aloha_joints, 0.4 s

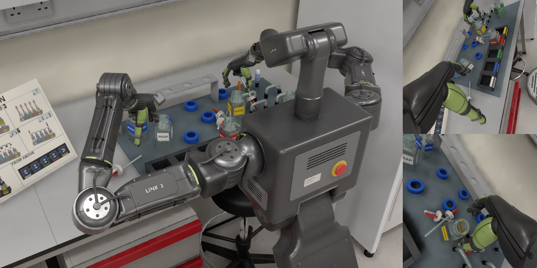R joints 83 45 -73 101 72 -69 26, 541 -143 161, -1 0 -100, 87 50 0, 65, tips 15 7 125, 23 87 126, 7 87 126, -10 41 66, -21 39 59. L joints 107 93 -70 126 117 -83 -6, 308 309 281, -1 0 -100, -69 72 1, 96, tips 15 12 123, 24 -105 124, 6 -106 125, -10 -40 66, -21 -39 60. Torso joints 460. Base. Camera -669 663 1038, 70 -38 -60, -49 -87 -2
[1.866, 1.627, -1.226, 2.205, 2.049, -1.450, -0.107, 1.00, 0.015, 0.012, 0.123, 0.024, -0.105, 0.124, 0.006, -0.106, 0.125, -0.010, -0.040, 0.066, -0.021, -0.039, 0.060, 1.442, 0.791, -1.276, 1.766, 1.250, -1.201, 0.453, 0.68, 0.015, 0.007, 0.125, 0.023, 0.087, 0.126, 0.007, 0.087, 0.126, -0.010, 0.041, 0.066, -0.021, 0.039, 0.059, 0.460, 0.000, 0.000, 0.000]

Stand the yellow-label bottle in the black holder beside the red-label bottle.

[1.866, 1.627, -1.226, 2.205, 2.048, -1.450, -0.106, 1.00, 0.015, 0.012, 0.123, 0.024, -0.105, 0.124, 0.006, -0.106, 0.125, -0.010, -0.040, 0.066, -0.022, -0.039, 0.060, 1.422, 0.795, -1.282, 1.781, 1.219, -1.181, 0.466, 0.62, 0.015, 0.011, 0.125, 0.023, 0.083, 0.126, 0.007, 0.082, 0.126, -0.010, 0.041, 0.066, -0.021, 0.039, 0.059, 0.460, 0.000, 0.000, 0.000]
